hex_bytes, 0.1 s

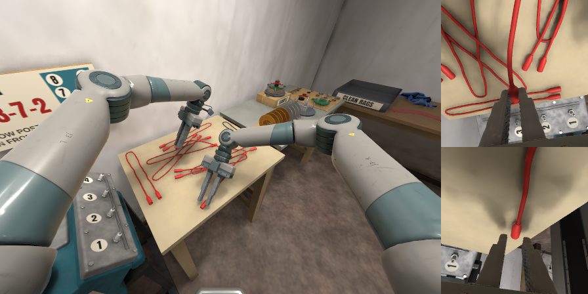R -62 540 314, -38 68 -62, 85 0 -53, 25. L -195 443 539, -44 84 -31, 57 0 -82, 14. Base. Head 0 40. Camera 575, 0 65 76, 100 0 0

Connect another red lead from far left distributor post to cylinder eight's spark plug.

822804822800800800CE5800800800800800800FF7800800800800800
